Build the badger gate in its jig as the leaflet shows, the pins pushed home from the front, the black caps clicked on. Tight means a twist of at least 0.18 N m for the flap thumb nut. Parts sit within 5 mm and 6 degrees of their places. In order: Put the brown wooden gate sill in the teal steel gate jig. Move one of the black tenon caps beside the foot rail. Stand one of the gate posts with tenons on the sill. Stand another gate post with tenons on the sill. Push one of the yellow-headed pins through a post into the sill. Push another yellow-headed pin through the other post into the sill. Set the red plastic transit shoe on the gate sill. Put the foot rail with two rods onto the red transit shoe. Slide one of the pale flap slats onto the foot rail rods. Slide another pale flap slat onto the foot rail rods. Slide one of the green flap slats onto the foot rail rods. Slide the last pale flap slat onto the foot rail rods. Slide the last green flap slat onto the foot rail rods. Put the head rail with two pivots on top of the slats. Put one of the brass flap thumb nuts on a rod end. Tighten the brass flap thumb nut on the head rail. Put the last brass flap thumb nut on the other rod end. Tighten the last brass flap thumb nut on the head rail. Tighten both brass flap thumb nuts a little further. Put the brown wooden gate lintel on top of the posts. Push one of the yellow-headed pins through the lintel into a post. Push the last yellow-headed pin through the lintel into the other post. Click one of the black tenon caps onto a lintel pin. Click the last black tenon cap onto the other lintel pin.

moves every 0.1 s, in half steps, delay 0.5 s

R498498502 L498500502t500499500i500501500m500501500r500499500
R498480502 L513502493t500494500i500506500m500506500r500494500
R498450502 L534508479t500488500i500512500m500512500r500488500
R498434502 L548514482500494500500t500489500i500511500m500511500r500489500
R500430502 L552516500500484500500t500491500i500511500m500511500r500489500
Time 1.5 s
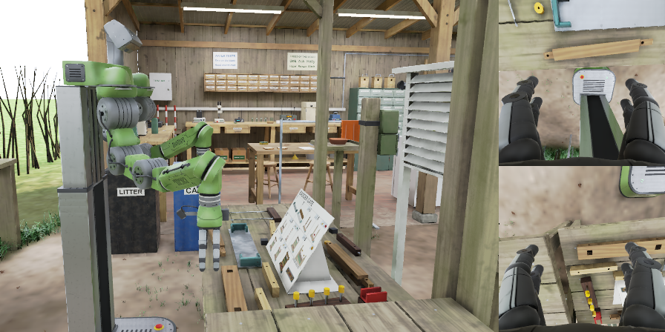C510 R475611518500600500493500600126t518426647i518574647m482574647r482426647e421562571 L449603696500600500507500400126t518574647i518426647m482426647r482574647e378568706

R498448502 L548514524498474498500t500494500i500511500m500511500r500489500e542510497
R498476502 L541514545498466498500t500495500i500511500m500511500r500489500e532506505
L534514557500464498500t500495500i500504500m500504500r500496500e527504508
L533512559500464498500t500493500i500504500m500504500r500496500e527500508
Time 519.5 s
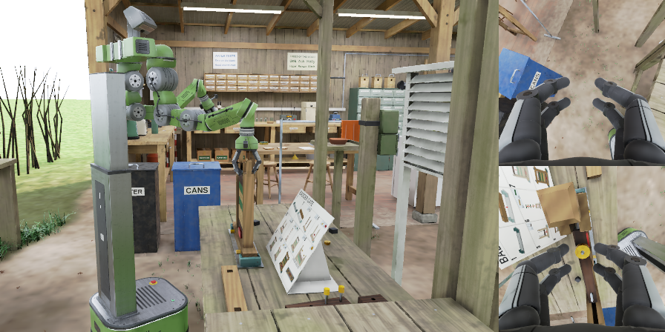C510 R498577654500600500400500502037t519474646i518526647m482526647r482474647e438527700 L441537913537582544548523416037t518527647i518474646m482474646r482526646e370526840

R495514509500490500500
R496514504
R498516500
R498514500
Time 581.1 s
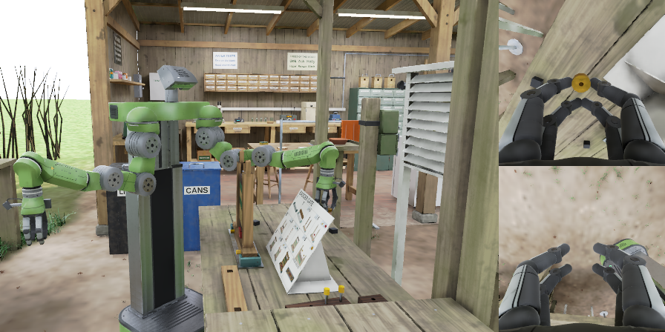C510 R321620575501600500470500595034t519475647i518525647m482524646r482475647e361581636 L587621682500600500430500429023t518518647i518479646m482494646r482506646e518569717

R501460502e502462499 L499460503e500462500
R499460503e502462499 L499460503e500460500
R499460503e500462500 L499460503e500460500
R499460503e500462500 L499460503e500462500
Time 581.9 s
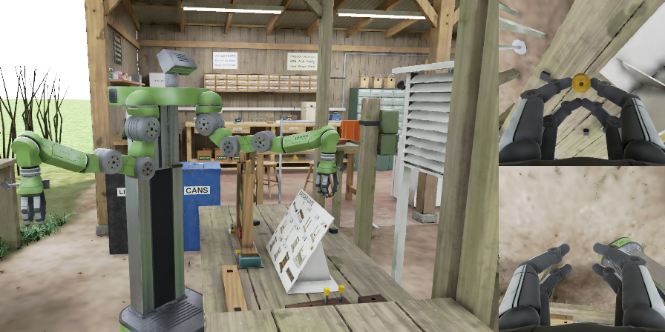C510 R321603574501600500470500595034t519475647i518525647m482524646r482475647e361564636 L587604682500600500430500429023t518518647i518479646m482494646r482506646e518552717

R499464503e502466499 L499464503e500464500
R499464503e502466499 L497466504e500466500
R501464502e502464499 L499464503e500464500
R499462503e502464499 L499462503e502462499
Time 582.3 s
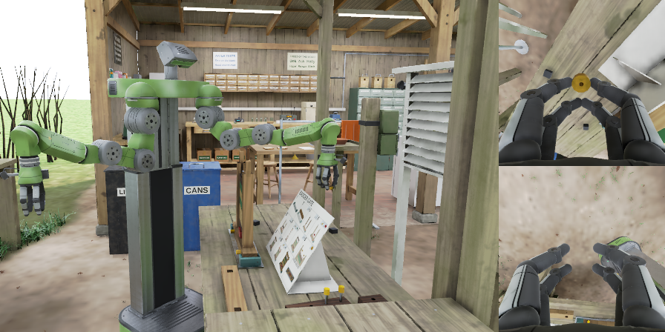C510 R321595574501600500470500595034t519475647i518525647m482524646r482475647e361555636 L587596682500600500430500429023t518518647i518479646m482494646r482506646e518544717

R499462503e502466499 L499462503e500464500
R499466503e502468499 L499466503e500468500
R499468503e502470499 L499468503e500468500
R499466503e502468499 L499466503e500466500
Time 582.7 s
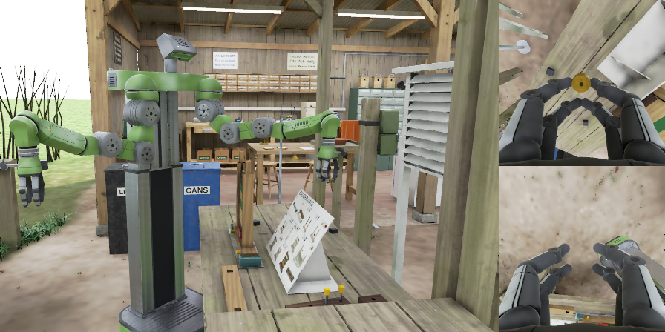C510 R321587574501600500470500595034t519475647i518525647m482524646r482475647e361547636 L587588682500600500430500429023t518518647i518479646m482494646r482506646e518536717

R499464503e502468499 L499464503e500466500
R499466503e502468499 L497466504e500468500
R500468504e502470499 L497468504e500468500
R500468504e502470499 L499470503e502468499
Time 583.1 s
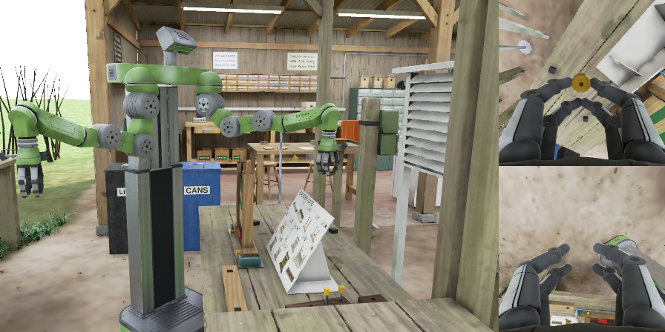C510 R321579574501600500470500595034t519475647i518525647m482524646r482475647e361540636 L587581682500600500430500429023t518518647i518479646m482494646r482506646e518528717

R499468503e502470499 L500470504e502470499
R501468502e501470497 L500468504e501468502
R501468502e502470499 L499468503e500468500
R499468503e502470499 L499468503e500468500
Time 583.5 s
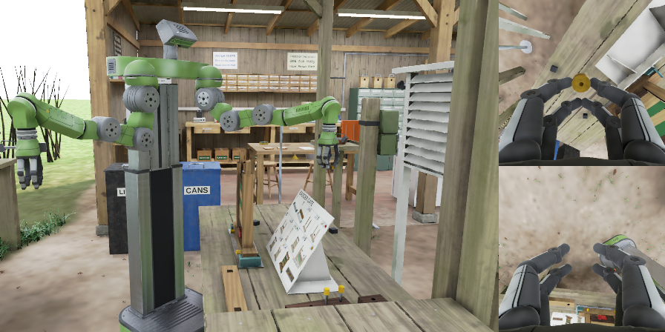C510 R321572574501600500470500595034t519475647i518525647m482524646r482475647e361533636 L587573682500600500430500429023t518518647i518479646m482494646r482506646e518521717

R499468503e500470500 L497470504e502470499
R499468503e502470499 L497468504e500470500
R499470503e502470499 L499468503e502470499
R499472503e503472501 L499472503e501472502
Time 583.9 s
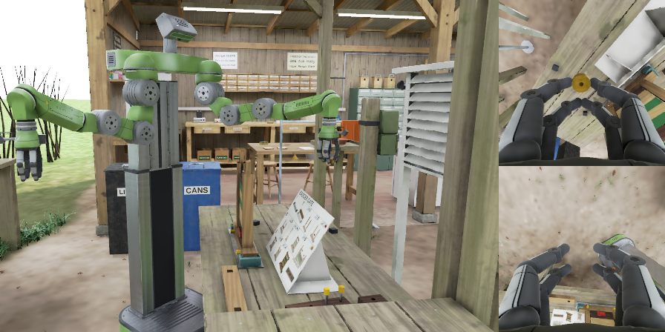C510 R321565574501600500470500595034t519475647i518525647m482524646r482475647e361526636 L587567682500600500430500429023t518518647i518479646m482494646r482506646e518514717

R500478504e503478501 L499480503e501476502
R500486504e503486501 L500486504e501482502
hold
R499496503
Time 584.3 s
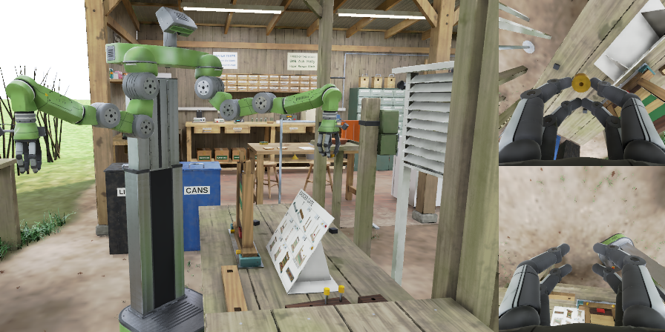C510 R321559574501600500470500595034t519475647i518525647m482524646r482475647e361519636 L587560682500600500430500429023t518518647i518479646m482494646r482506646e518508717

hold
Re502498499 Le500498500
hold
hold
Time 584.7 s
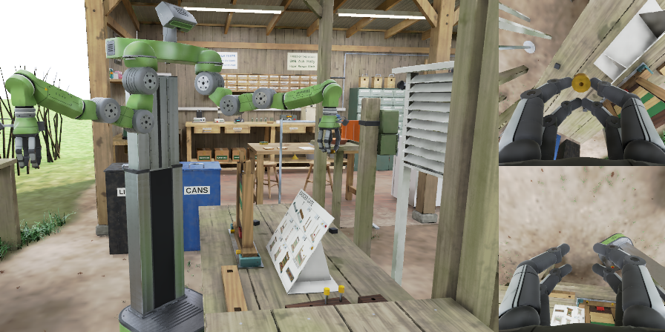C510 R321555575501600500470500595034t519475647i518525647m482524646r482475647e361515636 L587556682500600500430500429023t518518647i518479646m482494646r482506646e518503717

B500497503
B499492510
B499486518
B498479524
B498473531
B498468538
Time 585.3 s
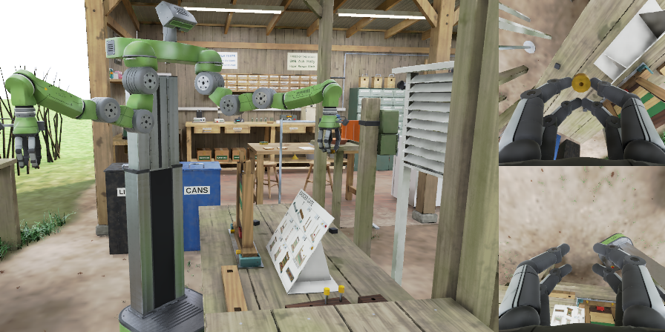C510 R321555574501600500470500595034t519475647i518525647m482524646r482475647e361514636 L587556682500600500430500429023t518518647i518479646m482494646r482506646e518503717

B498463544
B498458550
B498454556
B498450560
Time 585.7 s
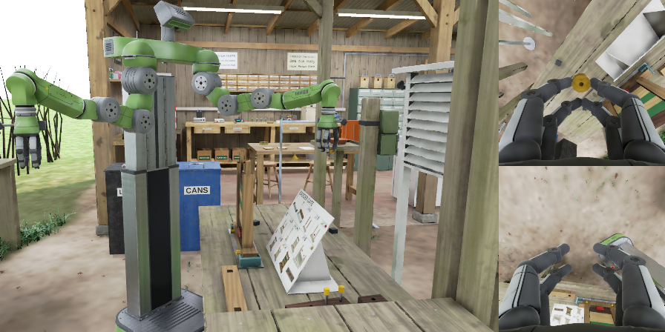C510 R325555567501600500465501594034t519475647i518525647m482524646r482475647e362514630 L585557687500600500433500425023t518518647i518479646m482494646r482506646e514502718

B498446564
B498443567
B498442570
B498440571
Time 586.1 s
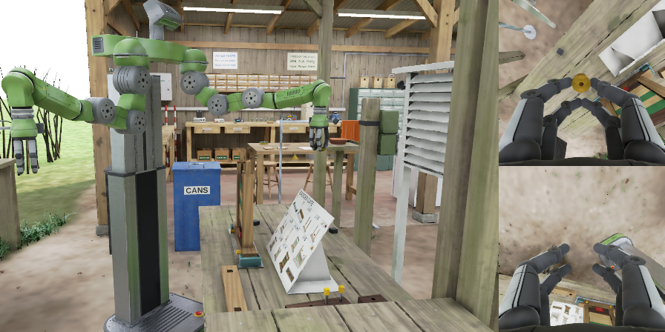C510 R336555546501600500453501588034t519475647i518525647m482524646r482475647e364514614 L578556699500600500444500417023t518518647i518479646m482494646r482506646e504502721

B498439573
B498438574
B498439574
B498440572
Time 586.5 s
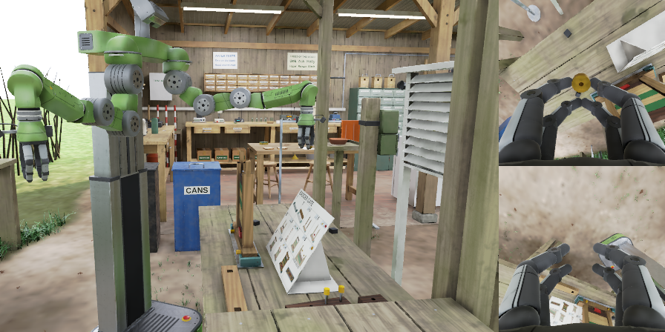C510 R357555518501600500437501578034t519475647i518525647m482524646r482475647e371514590 L564557716500600500461500408023t518518647i518479646m482494646r482506646e488502723

Lt500491497i500509498 B499441570
B498443567
B498446564
B498450560
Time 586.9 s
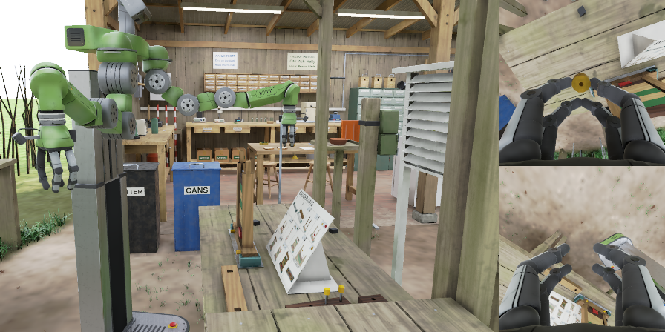C510 R387555492501600501421500562034t519475647i518525647m482524646r482475647e385514566 L545556731500600500482500402023t518518647i518479646m482494646r482506646e469502721

Lt500493497i500511497 B498454556
B498458550
B498463545
B498468539
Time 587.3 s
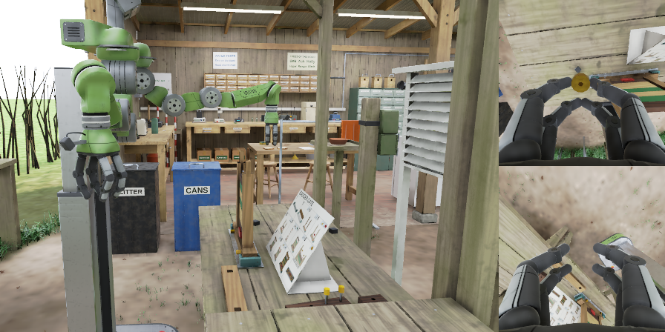C510 R421555474501600501410500543034t519475647i518525647m482524646r482475647e404514545 L525556741500600500504500400023t518517647i518478647m482494646r482506646e453502715

B498473532
B499479525
B499485518
B499491510
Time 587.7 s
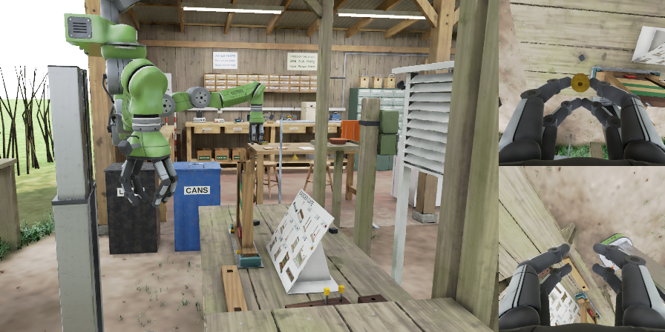C510 R451555465501600501404500527034t519475647i518525647m482524646r482475647e421514533 L507556745500600500521500402023t518517646i518478647m482494646r482506646e440502708

hold
hold
L488496486500492500500
L482492465500482500500
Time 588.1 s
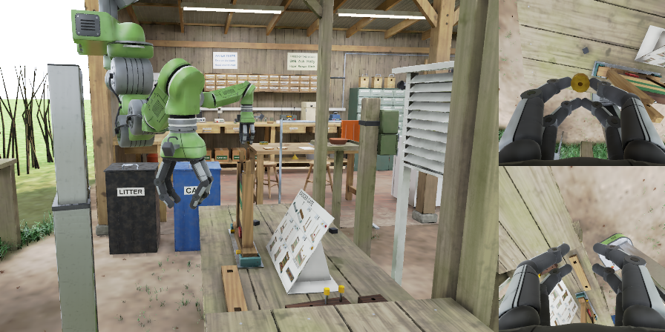C510 R469555462500600501401500517034t519475647i518525647m482524646r482475647e432514526 L496556747500600500531500405023t518517646i518478647m482494646r482506646e433502703

L479488445500472500500i500513496m500510495r500490495
L479486430500466500500t500491497i500515495m500512494r500488494
L478488424500464500500t500489496i500518494m500514493r500486493
L480488425500466500500t500487495i500520493m500516492r500484492
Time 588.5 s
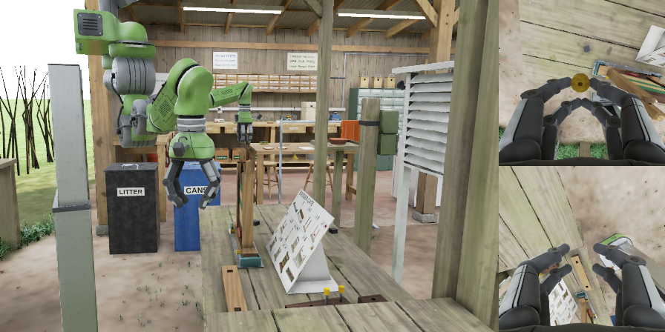C510 R472555462501600501401500515034t519475647i518525647m482524646r482475647e434514525 L494556747500600500533500405023t518517646i518478647m482494646r482506646e432502702

L481490427497466500500t500486494i500522492m500518490r500481490
L483492428497464500500t500484493i500523490m500520488r500480488
Re500502500 L482494430499464502500m500520489r500480489e477504459
Re501504498 L483494428499464502500e477500459
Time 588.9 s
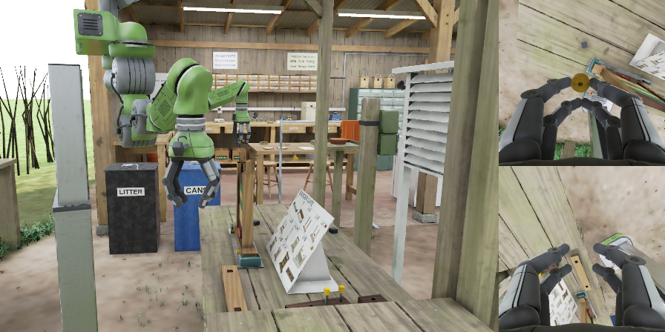C510 R472555462501600501401500515034t519475647i518525647m482524646r482475647e434514525 L490555737501600500550500413023t518517646i518478647m482494646r482506646e427508694

L484496426499464502500
L486500428500464500500
L489504430500464500500
L492510433497464500500
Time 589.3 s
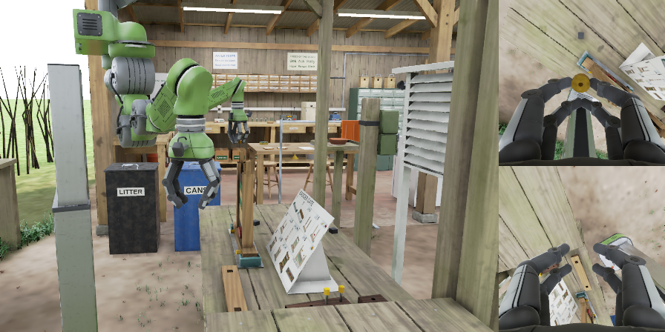C510 R472555462501600501401500515034t519475647i518525647m482524646r482475647e434514525 L487552720501600501571499429022t518517646i518479647m482495645r482505645e421513684

L498520438497466500500e493518474
L506530444499466502500e497520475
Re501500498 L517540452499464502500t500487494i500519493m500517491r500483491e509526482
L527548460499464502500t500485494i500521492m500519490r500481490
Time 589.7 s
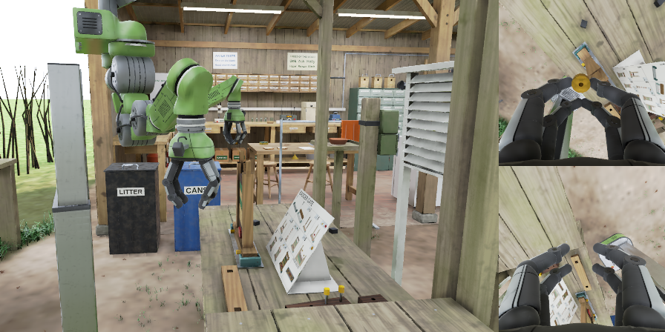C510 R472555462501600501401500515034t519475647i518525647m482524646r482475647e434515525 L483552704501600501587500451022t518517646i518479646m482495645r482505645e416515675

L535556469498466499500t500490496i500514495m500513494r500487494
L539562477500466497500t500488495i500517494m500515492r500485492e522532492
L535556484500470497500t500486495i500519493m500517491r500483491
L527542488500478497500t500485494i500522492m500519490r500481490
